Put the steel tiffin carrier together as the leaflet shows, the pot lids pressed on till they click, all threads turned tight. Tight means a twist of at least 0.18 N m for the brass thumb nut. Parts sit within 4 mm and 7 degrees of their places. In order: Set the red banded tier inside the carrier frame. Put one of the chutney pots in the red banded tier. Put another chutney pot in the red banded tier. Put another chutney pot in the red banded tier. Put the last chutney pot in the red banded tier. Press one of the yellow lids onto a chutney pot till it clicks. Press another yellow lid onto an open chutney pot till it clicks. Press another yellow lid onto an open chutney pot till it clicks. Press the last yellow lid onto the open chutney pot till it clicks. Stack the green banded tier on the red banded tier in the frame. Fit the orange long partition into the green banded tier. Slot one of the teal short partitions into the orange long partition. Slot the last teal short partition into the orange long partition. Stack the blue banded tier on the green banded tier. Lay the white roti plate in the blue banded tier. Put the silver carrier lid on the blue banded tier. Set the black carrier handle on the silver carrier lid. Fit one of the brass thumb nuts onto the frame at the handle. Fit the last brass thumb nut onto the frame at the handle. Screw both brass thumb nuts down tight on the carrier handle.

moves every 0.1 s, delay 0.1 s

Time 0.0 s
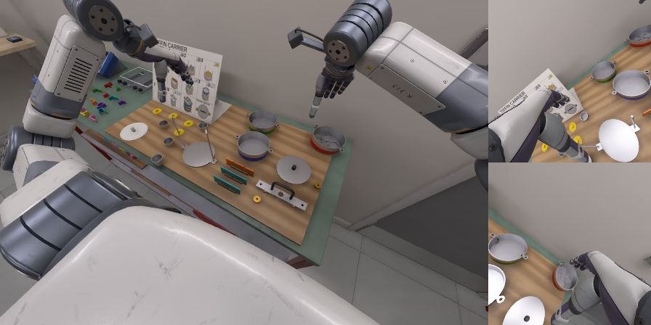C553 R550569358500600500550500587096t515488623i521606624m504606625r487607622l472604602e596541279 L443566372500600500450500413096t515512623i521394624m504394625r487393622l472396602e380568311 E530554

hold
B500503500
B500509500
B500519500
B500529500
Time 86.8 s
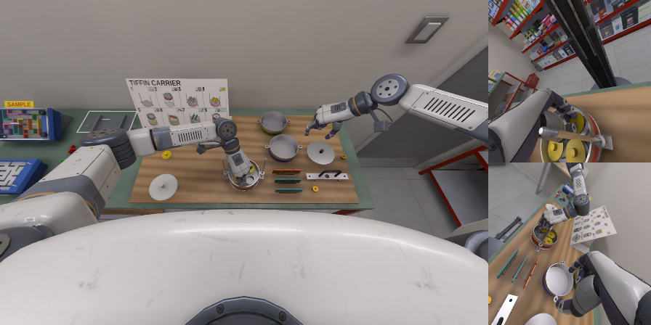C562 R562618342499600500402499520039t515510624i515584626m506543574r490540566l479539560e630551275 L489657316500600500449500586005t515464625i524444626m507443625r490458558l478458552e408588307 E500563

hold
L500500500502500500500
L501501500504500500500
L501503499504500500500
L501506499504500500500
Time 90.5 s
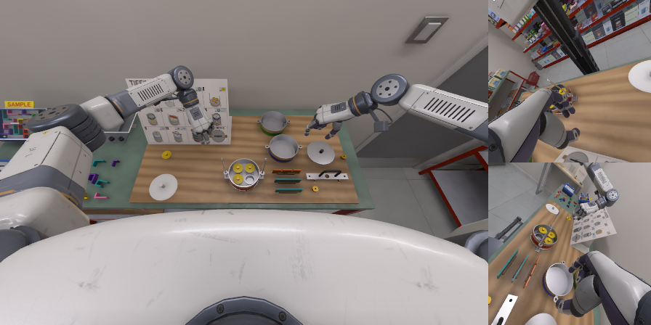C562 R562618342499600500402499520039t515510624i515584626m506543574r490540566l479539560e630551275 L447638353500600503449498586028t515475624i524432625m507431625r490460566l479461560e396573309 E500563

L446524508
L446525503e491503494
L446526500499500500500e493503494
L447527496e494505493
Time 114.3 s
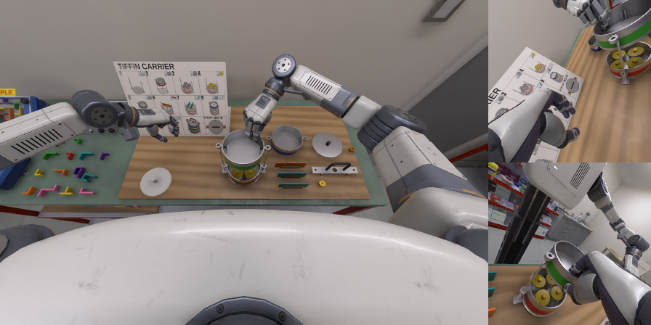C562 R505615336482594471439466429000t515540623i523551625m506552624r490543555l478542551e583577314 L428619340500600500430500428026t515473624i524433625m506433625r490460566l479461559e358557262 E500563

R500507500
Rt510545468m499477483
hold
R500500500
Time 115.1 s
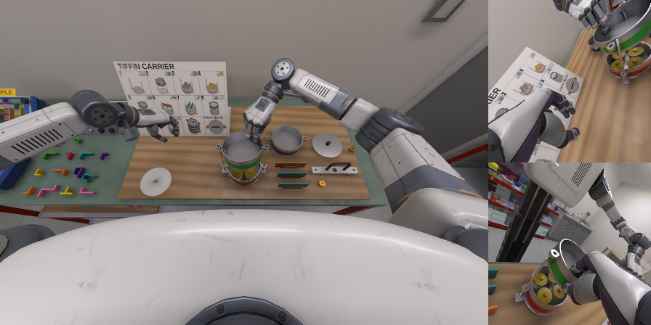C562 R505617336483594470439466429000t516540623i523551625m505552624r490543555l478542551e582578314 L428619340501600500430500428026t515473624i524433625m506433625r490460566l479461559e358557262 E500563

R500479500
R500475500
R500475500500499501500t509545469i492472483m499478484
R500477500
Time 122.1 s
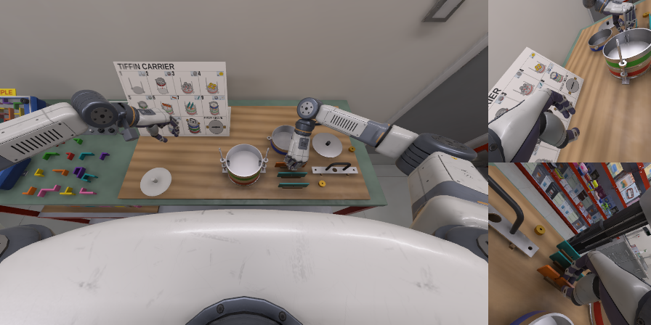C562 R544647328479598499500499400004t515537625i524556626m506556626r490540566l478539560e605581298 L428619340501600500430500428026t515473624i524433625m506433625r490460566l479461559e358557262 E500563

Rt500501500i500497500m500499500
Rt502521491i498491496m499491494r500500498l501500498
Rt506540477i495482490m498482488r500500497
Rt509549464i494475485m497476483r500500497l501500497
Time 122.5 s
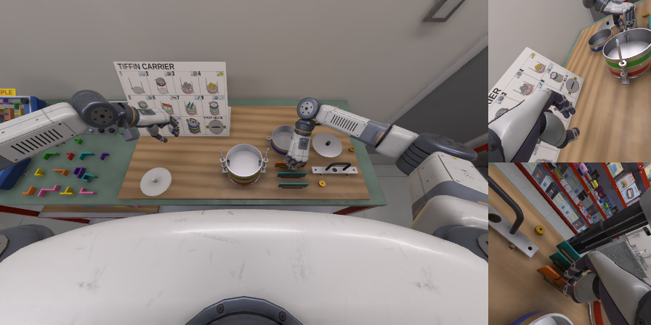C562 R544647328479598499500499400000t515540624i524553625m507553625r490540565l479539559e605581298 L428619340501600500430500428026t515473624i524433625m506433625r490460566l479461559e358557262 E500563

Rt508547465r500500497
R500495500t508547466i492475486m497474483r500500497l501500497
R500485500i493473485r500500497
R498473503r500500497l500500498
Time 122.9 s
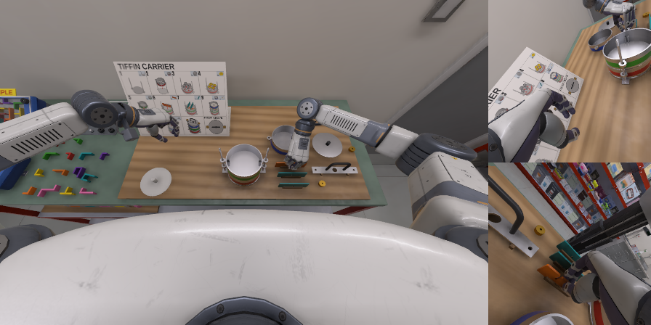C562 R544646328479598499500499400000t515542623i524553625m507554625r490540561l479539555e605581298 L428619340501600500430500428026t515473624i524433625m506433625r490460566l479461559e358557262 E500563

R494465508m497474482r500501497l500500498
R486462517
R476463526r500501498l500501498
R466465532e469481533
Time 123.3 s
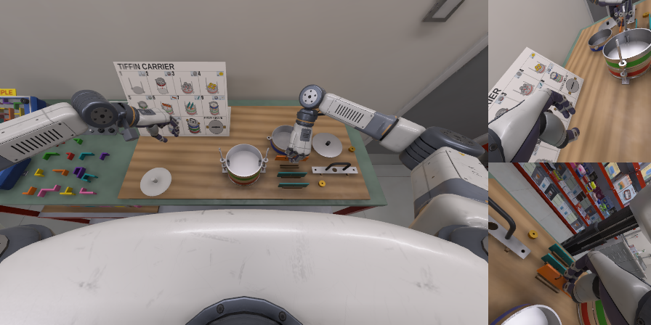C562 R541633332479598499500499400000t515541624i524553625m506553625r490540558l479539553e602577303 L428619340500600500430500428026t515473624i524433625m506433625r490460566l479461559e358557262 E500563

R460469533e463477536
R455473528r500501499l500501499e461479532
R452476519
R450479505501500500500
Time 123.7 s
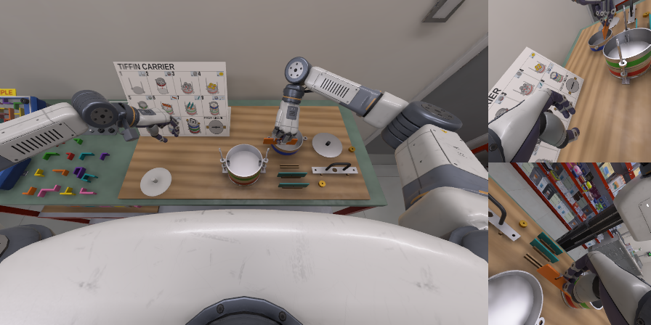C562 R525621343479598499500499400000t515541624i524553625m506553625r490541557l478541551e587569315 L428619340500600500430500428026t515473624i524433625m506433625r490460566l479461559e358557262 E500563

R451483491r499501499
R454488476
R457493464e486503504
R464498457
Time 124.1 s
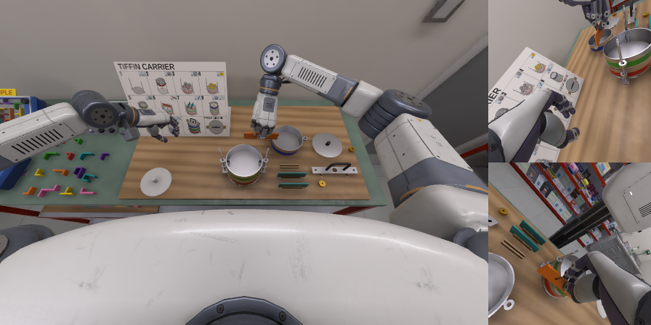C562 R507615338480598500500500400000t515541623i524553625m506553625r490542556l478541551e578570319 L428619340500600500430500428026t515473624i524433625m506433625r490460566l479461559e358557262 E500563

R471502457500499500500
R480507466
R489512479
R495511491
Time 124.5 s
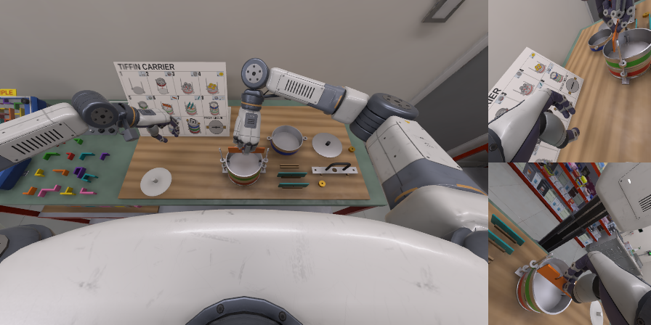C562 R496617324480598500501500400000t515541623i524553625m506553625r490542556l478541551e576573319 L428619340501600500430500428026t515473624i524433625m506433625r490460566l479461559e358557262 E500563

R499507498
R500502500
hold
hold
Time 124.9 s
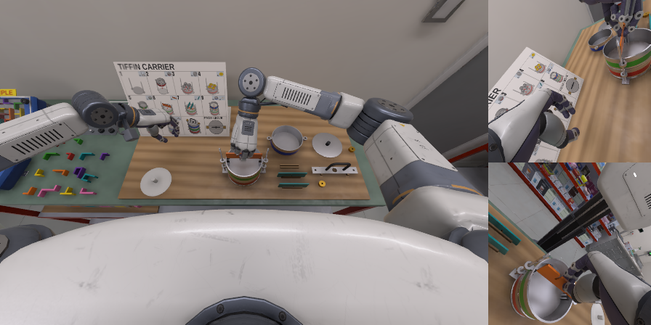C562 R495619322480598500501500400000t515541623i524553625m506553625r490542556l478541551e575574318 L428619340501600500430500428026t515473624i524433625m506433625r490460566l479461559e358557262 E500563

R500500500498500500500
R500500501495500500500
R500501501493499500500
R500501501493499499500
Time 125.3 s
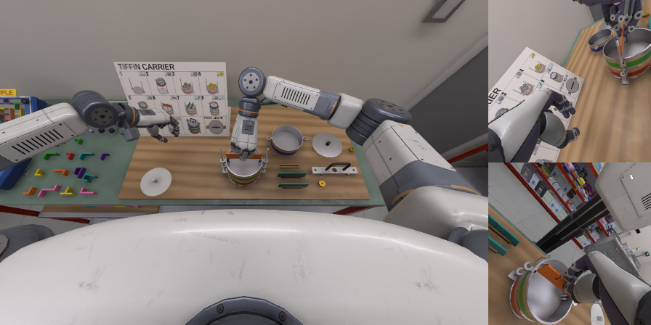C562 R495619322480598494501494400000t515541623i524553625m506553625r490542556l478541551e574575318 L428619340500600500430500428026t515473624i524433625m506433625r490460566l479461559e358557262 E500563

R499505501
R499508500498499499500
R500512500
R501513500
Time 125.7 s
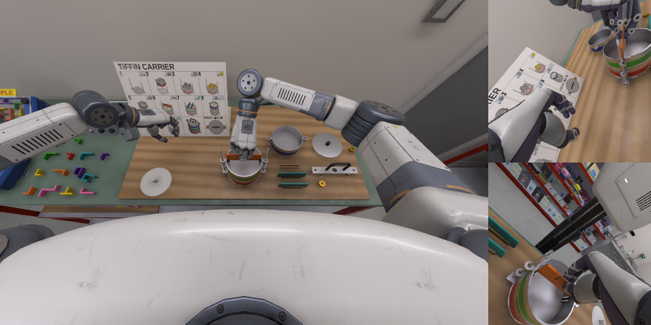C562 R495621322481598490502490400000t515541623i524553625m506553625r490542556l478541551e573576318 L428619340501600500430500428026t515473624i524433625m506433625r490460566l479461559e358557262 E500563

R500515500
R500515500
R500514500e500503499
R500513500
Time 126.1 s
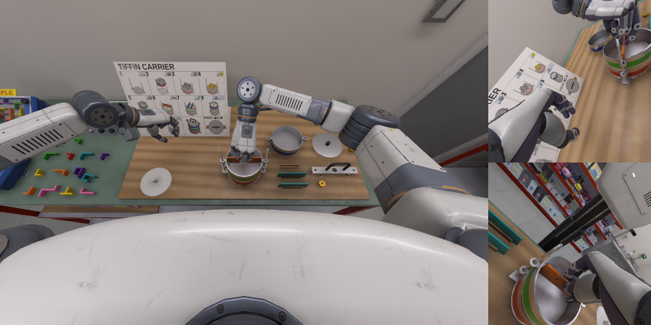C562 R495627322481598490502490400000t515541623i524553625m506553625r490542556l478541551e572579317 L428619340501600500430500428026t515473624i524433625m506433625r490460566l479461559e358557262 E500563

R500513500
R500512500
R500508500
hold
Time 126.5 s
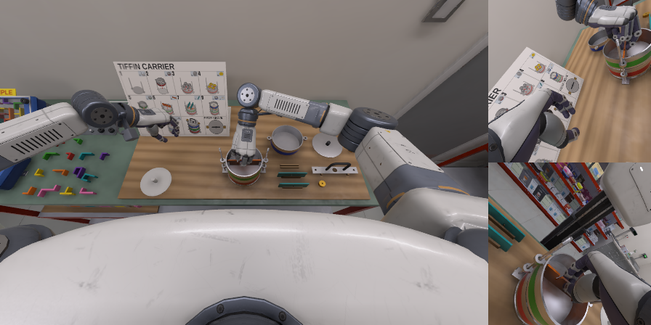C562 R495631322481598490502490400000t515541623i524553625m506553625r490542556l478541551e572580317 L428619340501600500430500428026t515473624i524433625m506433625r490460566l479461559e358557262 E500563

hold
R500501500t506537478i494479489m498480487r500501500
R500502500t502514495i498492497m499493497
R500501500t500499500i500501500m500501500r500499500
R500499500t500497500i500503500m500503500r500499500
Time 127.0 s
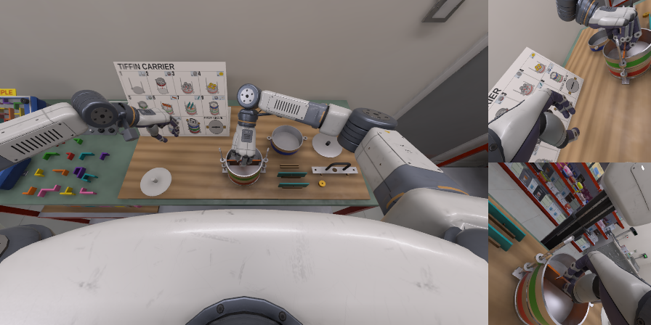C562 R495632322481598490502490400000t515540624i524554626m506554626r490542556l478541551e572580317 L428619340501600500430500428026t515473624i524433625m506433625r490460566l479461559e358557262 E500563

R500490501t500496500i500505500m500505500
R500479500t500488500i501513499m500513499r500500503l500500503
R502473497i499511500m500510500r500499504l500499503
R505475491t500493500i499506500r500499507l501498506
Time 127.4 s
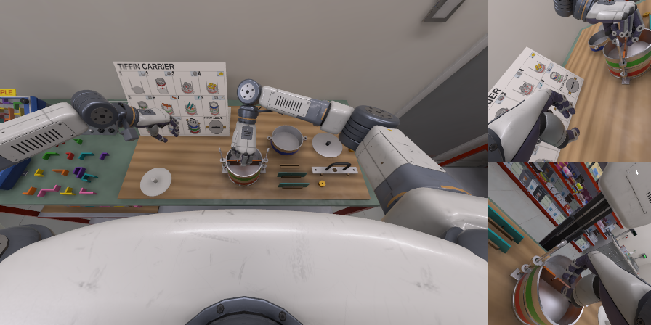C562 R496625322481598490502491400021t515529624i525565625m506566625r490541559l478541553e573578317 L428619340501600500430500428026t515473624i524433625m506433625r490460566l479461559e358557262 E500563

R513482480501501498500e519491498
R522489468502501496500r500500504l500500503
R535498460502500494500r500500502l500500502
R543504461502500493500r500500502
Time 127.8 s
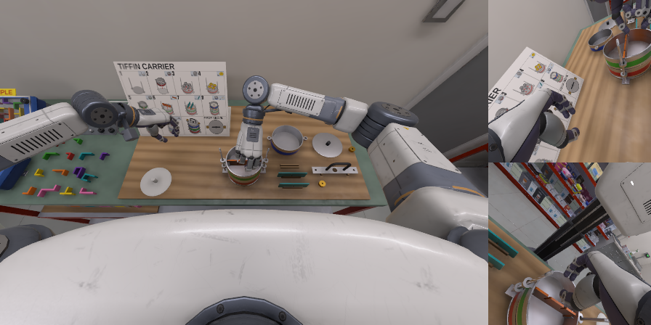C562 R502620314484598493501493400025t515527624i524566625m506567625r490541564l478539558e579576316 L428619340501600500430500428026t515473624i524433625m506433625r490460566l479461559e358557262 E500563

R551511469503500493500
R554515480503500493500
R556520492503500493500e541494475
R554525501502501493500e536494476
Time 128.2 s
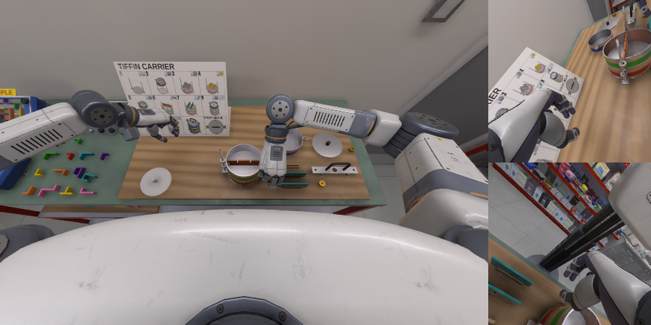C562 R521625303493600497501497400025t515527624i524566625m506567625r490541566l478539559e595576308 L428619340501600500430500428026t515473624i524433625m506433625r490460566l479461559e358557262 E500563

R543529506502501495500e525498480
R530531506501500497500e515503485
R516529504
R506526502
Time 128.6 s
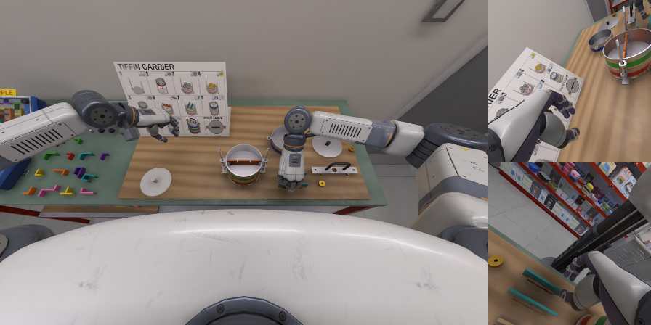C562 R538637305499600499500499400025t515527624i524566625m506567625r490541566l478539559e606576299 L428619340500600500430500428026t515473624i524433625m506433625r490460566l479461559e358557262 E500563

R501516501500500499500
hold
R500501501
R500500500
hold
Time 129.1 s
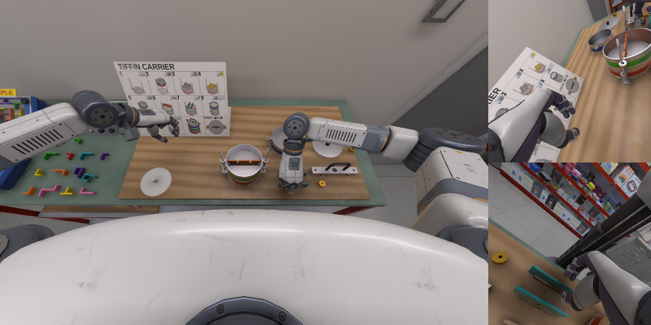C562 R538642305500600499500499400025t515527624i524566625m506567625r490541566l478539559e606578299 L428619340501600500430500428026t515473624i524433625m506433625r490460566l479461559e358557262 E500563

R500503500t500504500i500495500m500495500
R500508500501500500500
R500512500t500504500i500495500m500495500
R500513499t500503500i500495500m500495500
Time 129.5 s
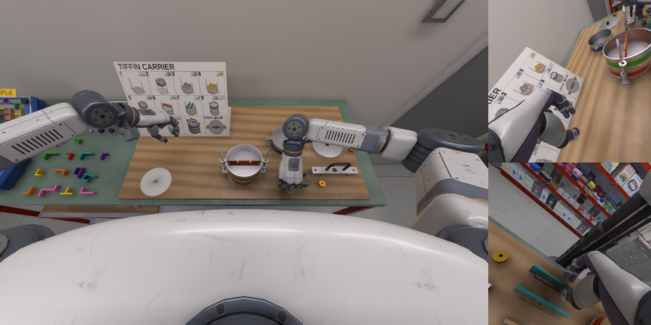C562 R538643305500600500500500400017t515530624i524562625m506562625r490541566l478539559e606578299 L428619340501600500430500428026t515473624i524433625m506433625r490460566l479461559e358557262 E500563

R500511499t500503500i500495500m500495500
Rt500503500i500495500m500495500
Rt500504500i500495500m500495500
Rt500504500i500495500m500495500
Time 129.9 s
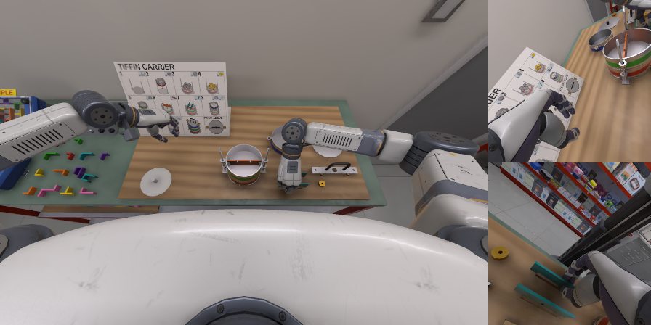C562 R538647305500600500500500400006t515535624i524555626m506555626r490541566l478539559e605580299 L428619340501600500430500428026t515473624i524433625m506433625r490460566l479461559e358557262 E500563

Rt500504500i500495500m500495500
Rt499502500
Rt502519492i497490495m499491494r500500499l501500499
Rt505538479i495482490m498482488r500500497l501500497
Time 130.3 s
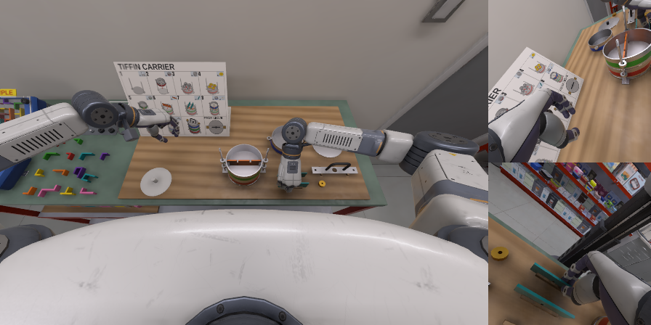C562 R538647305500600500500500400000t515537624i524551626m506552626r490541565l479539559e605580299 L428619340501600500430500428026t515473624i524433625m506433625r490460566l479461559e358557262 E500563

Rt508549465i493475484m498476482
R500499501t508546467r500500497l501500497
R500490501t508546468i494473485r500500497
R499479501m498475483l500501498
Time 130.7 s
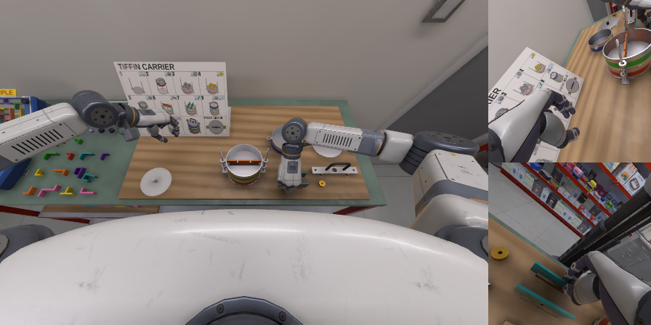C562 R538646305500600500500500400000t515540623i523552625m506552625r490540561l479539555e605579299 L428619340501600500430500428026t515473624i524433625m506433625r490460566l479461559e358557262 E500563

R495467500500503500500r500500497l500500498
R490459499500508500500
R483459498500513500500t508546467r500501497l500501498
R479463498500518500500
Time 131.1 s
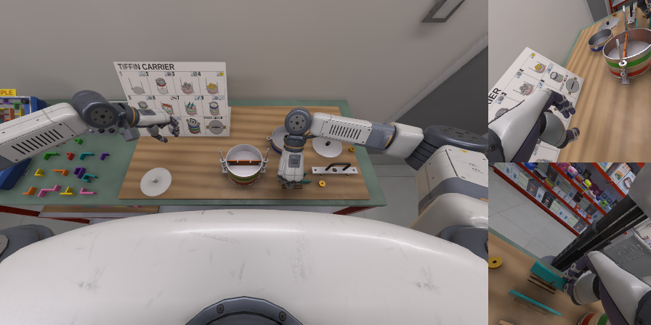C562 R535632305500600500491500400000t515540623i523552626m506552625r490541558l479540553e607575300 L428619340501600500430500428026t515473624i524433625m506433625r490460566l479461559e358557262 E500563

R476470499500520500500e499491506
R476474500500521500500t508545468i493473484r500501499l500501499e498491506
R477478502500521500500
R478480503499521500500
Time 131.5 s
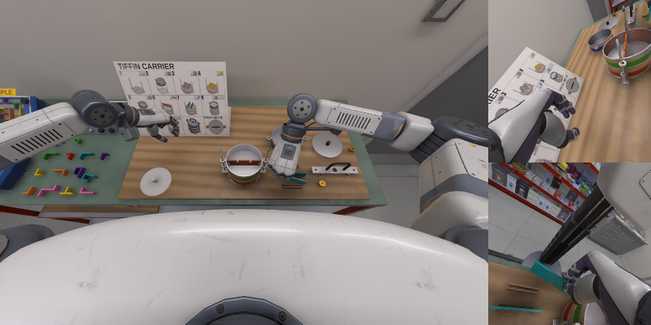C562 R525621305500600500464500407000t515540623i523552626m506552625r490542557l478541551e606572302 L428619340501600500430500428026t515473624i524433625m506433625r490460566l479461559e358557262 E500563

R479483505499521500500r499501499
R480484506500520501500
R481485507500520501500
R482487508500521500500
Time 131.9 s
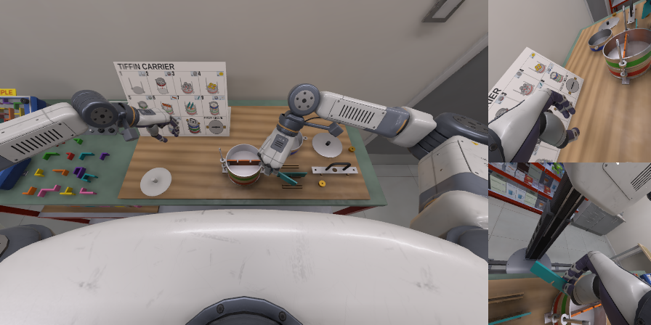C562 R518614307500600500440500420000t515540623i523552626m506552625r490543556l478542551e606571303 L428619340501600500430500428026t515473624i524433625m506433625r490460566l479461559e358557262 E500563

R483488510500521500500
R483490512500521500500
R484491513500521500500
R485492514500521500500e499494503
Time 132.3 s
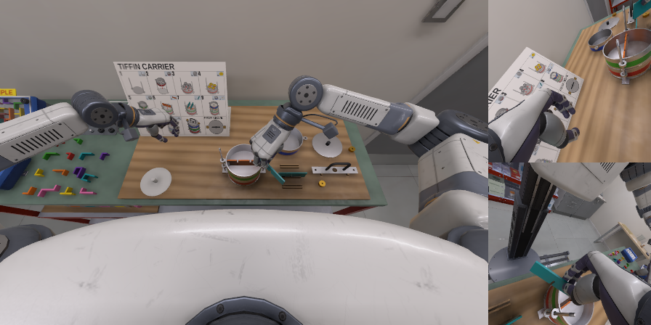C562 R512610310500600499422500437000t515540623i523552626m506552625r490543556l478542551e605570304 L428619340501600500430500428026t515473624i524433625m506433625r490460566l479461559e358557262 E500563

R487493515500520500500
R487495517501521500500
R488497518500521501500
R489499520500521501500
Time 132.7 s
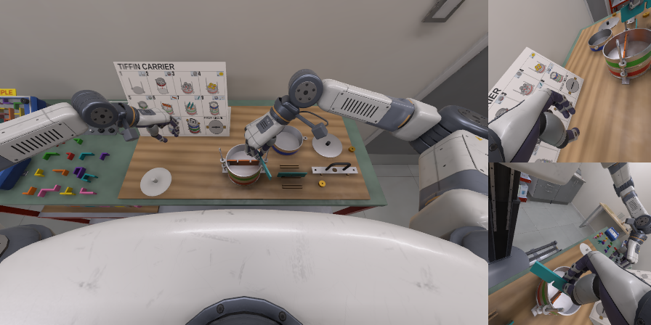C562 R506608316500600500408500461000t515540623i523552626m506552625r490543556l478542551e604568305 L428619340500600500430500428026t515473624i524433625m506433625r490460566l479461559e358557262 E500563

R490503521500520500500
R491507522501520500500
R492513520501518500500
R494519517500515500500
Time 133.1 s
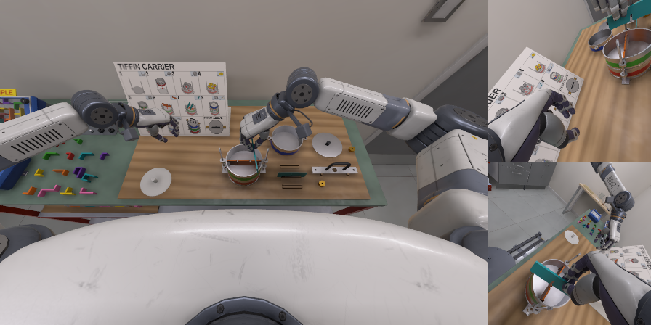C562 R502610326500600500400500490000t515540623i523552626m506552625r490543556l478542551e603569305 L428619340501600500430500428026t515473624i524433625m506433625r490460566l479461559e358557262 E500563

R497523510500509500500
R499523506500505500500
R500515502
hold
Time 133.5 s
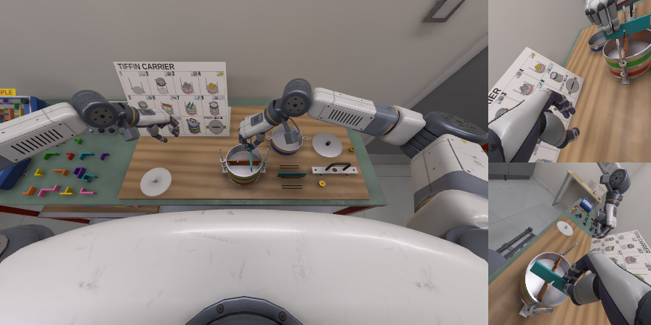C562 R501618328500600499400500499000t515540623i523552626m506552625r490543556l478542551e602572305 L428619340501600500430500428026t515473624i524433625m506433625r490460566l479461559e358557262 E500563

hold
hold
R500500499500499503500t507545469i492472483
R501500500500499505500
R501501499499499507500
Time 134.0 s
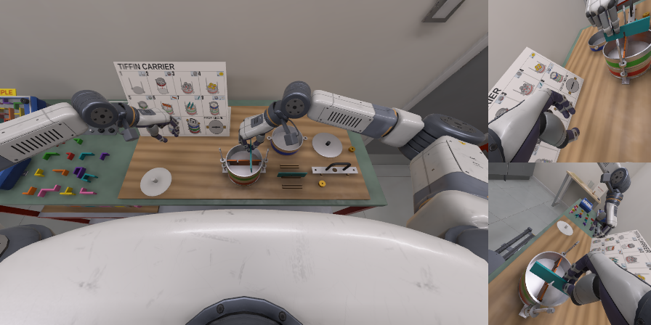C562 R501619328497600499400497499000t515540623i524552626m506552625r490543556l478542551e603574303 L428619340501600500430500428026t515473624i524433625m506433625r490460566l479461559e358557262 E500563

R502501499499499507500e507502493
R501504499499499506500
R501506500500499504500
R500511500
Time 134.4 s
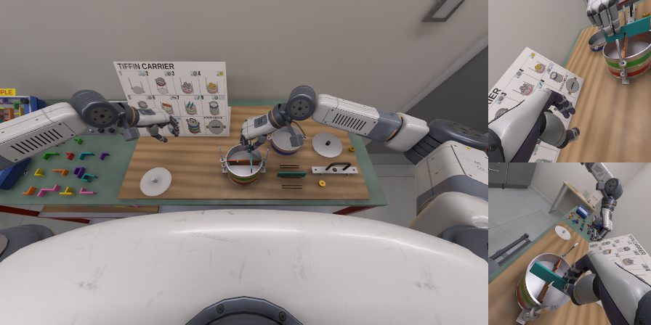C562 R501620328489599498401489497000t515540623i524552625m506552625r490543556l478542551e606575301 L428619340501600500430500428026t515473624i524433625m506433625r490460566l479461559e358557262 E500563

R500513500500500501500
R500515500
R500515500
R500515500
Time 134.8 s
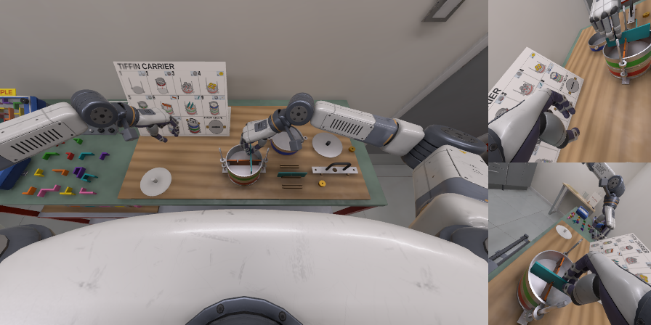C562 R501625328488599498401488497000t515540623i524552625m506552625r490543556l478542551e605577300 L428619340501600500430500428026t515473624i524433625m506433625r490460566l479461559e358557262 E500563

R499515500
R499514500
R499512500
R500508500
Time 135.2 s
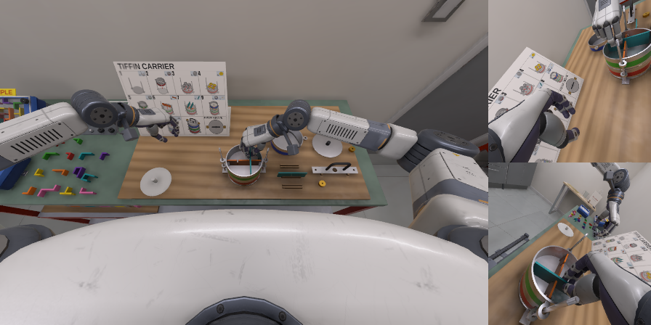C562 R501630328488599498401488497000t515540623i524552625m506552625r490543556l478542551e605579299 L428619340501600500430500428026t515473624i524433625m506433625r490460566l479461559e358557262 E500563

hold
hold
R500501500t505536480i494479488m498480487 L501499500t501499500i500499501
R500502500t501513495i498492497m499493496 L503498500t501494499i500501500m500502499r500499499l500500499
R500501500t500499500i500501500m500501500 L508492498500498500500t500499500m501501500r499500500l500500501
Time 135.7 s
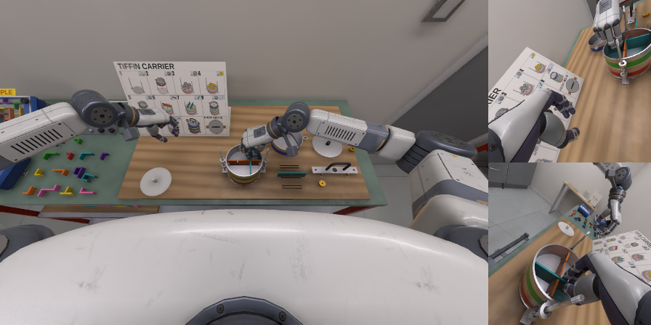C562 R501631328488599498401488497000t515539623i524552625m506552625r490543556l478542551e605580299 L428618340501600500430500428025t515473624i524432626m506433625r490460566l479461559e358557262 E500563

R500499500t500497500i500503500m500503500 L516486496500496500500t500501500l500500501
R500491500t500496500i500505500m500505500 L531479493500494500500
R500480500t500490500i500513499m500512499r500499502l500499501 L545476491500491500500
R500464500i500510500m500510500r500498506l501498505 L555475489500490500500
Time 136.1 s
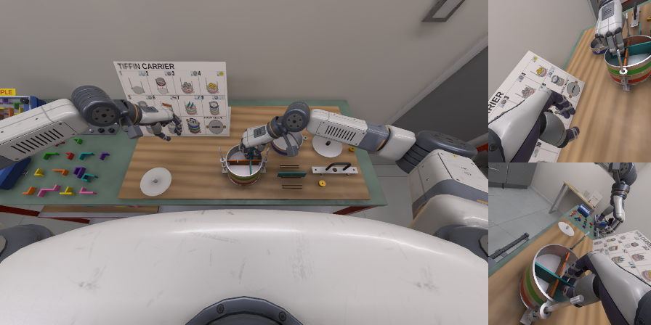C562 R501630328488599498401488497004t515536623i524555626m506555625r490543556l478542551e605580299 L434614339501600499434500425024t515472624i524434625m507434625r490460566l479461560e359557264 E500563

R501454500t500496501m500506500r500500505l500499504e505478507 L557477488500489500500
R502452501i500501500r500500503l500499502 L558480487500488500500
R505458501499501500500r500500502l500500502 L559482487500488500500
R515468503499505499500r500500502 L560485487500488500500
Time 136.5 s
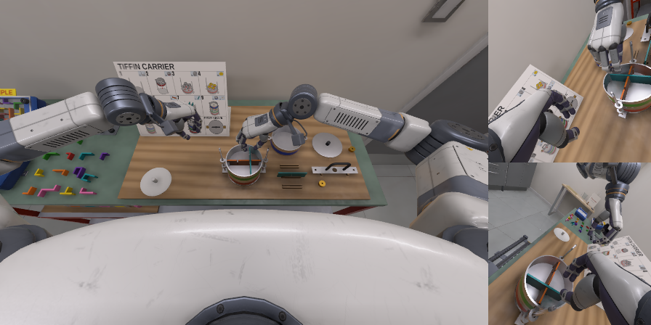C562 R501613328488599498401488497021t515529624i524565625m506565625r490541562l478540555e607572302 L458604334500600500447500415024t515473624i524434625m507434625r490460566l479461560e369565285 E500563

R527475506499510499500r500500502 L561487487500488500500
R540481510499515498500m500499500r500500502l501500502 L561490487500487500500
R548486510498518497500 L561492486499487500500e572510554
R552490511498519497500 L561496486499488500500e578506547
